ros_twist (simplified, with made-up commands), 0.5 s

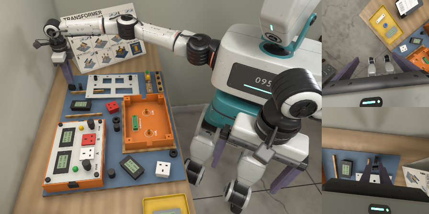R 196 -809 82, 0 1 -100, -85 -53 -1, 25. L 440 22 293, 0 0 -100, 0 -100 0, 128. Base. Camera 758 -57 771, -63 -29 -72, -45 89 4

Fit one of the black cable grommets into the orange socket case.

right_twist: {linear: {x: 0.000, y: -0.006, z: -0.021}, angular: {x: 0.00, y: 0.00, z: -0.03}}
right_gripper: {position: 0.025}
left_twist: {linear: {x: 0.000, y: 0.000, z: 0.000}, angular: {x: 0.00, y: 0.00, z: 0.00}}
left_gripper: {position: 0.128}
cmd_vel: {linear: {x: 0.000, y: 0.000}, angular: {z: 0.000}}
